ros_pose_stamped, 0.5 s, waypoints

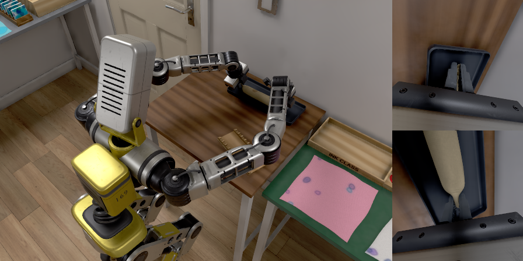R 669 -215 24, 42 1 -91, 91 2 42, 7. L 663 9 23, 42 1 -91, 91 2 42, 5. Base. Camera -275 -635 1004, 47 47 -75, 68 -73 -3
right_pose: {position: {x: 0.6687, y: -0.2148, z: 0.0238}, orientation: {x: 0.682, y: 0.699, z: 0.154, w: 0.148}}
right_gripper: {position: 0.0075}
left_pose: {position: {x: 0.6630, y: 0.0090, z: 0.0231}, orientation: {x: 0.684, y: 0.697, z: 0.154, w: 0.152}}
left_gripper: {position: 0.0055}
base: {forward: 0.0000, left: 0.0000, turn_left: 0.000}

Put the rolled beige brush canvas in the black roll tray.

right_pose: {position: {x: 0.6694, y: -0.2156, z: 0.0267}, orientation: {x: 0.682, y: 0.699, z: 0.154, w: 0.148}}
right_gripper: {position: 0.0155}
left_pose: {position: {x: 0.6636, y: 0.0089, z: 0.0260}, orientation: {x: 0.684, y: 0.697, z: 0.154, w: 0.151}}
left_gripper: {position: 0.0205}
